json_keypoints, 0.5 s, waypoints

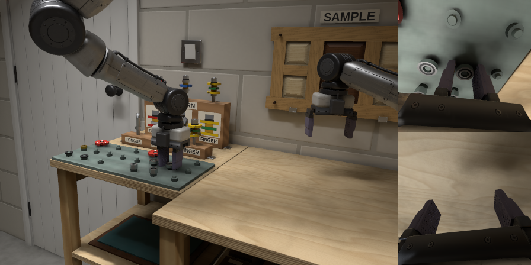R 250 -99 129, 0 0 -100, 0 -100 0, 94. L 216 329 29, 0 0 -100, -40 -92 0, 33. Base. Camera -631 189 325, 97 7 -24, 8 -100 3
{"right": {"points": [250.4, -99.1, 249.0, 250.4, -42.1, 129.0, 250.4, -156.1, 129.0]}, "left": {"points": [215.6, 329.1, 149.2, 205.6, 305.1, 29.1, 226.5, 353.5, 29.2]}, "base": [0.0, 0.0, 0.000]}

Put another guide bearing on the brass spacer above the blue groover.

{"right": {"points": [250.4, -99.2, 249.0, 250.4, -42.2, 129.0, 250.4, -156.2, 129.0]}, "left": {"points": [216.1, 329.1, 148.9, 209.0, 312.1, 28.9, 223.6, 346.0, 28.9]}}
